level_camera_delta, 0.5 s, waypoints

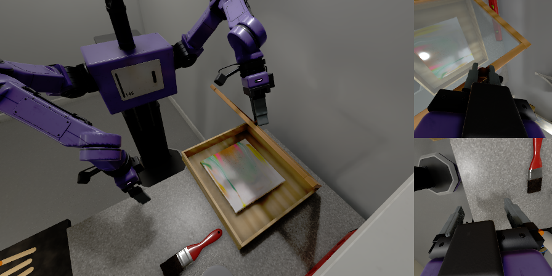R -189 543 251, 15 99 4, 52 -5 -85, 94. L 163 357 368, 29 81 -51, -3 -52 -85, 24. Camera 714, 3 77 64, 100 -4 0

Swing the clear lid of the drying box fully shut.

R500500500 L419601452517531482497
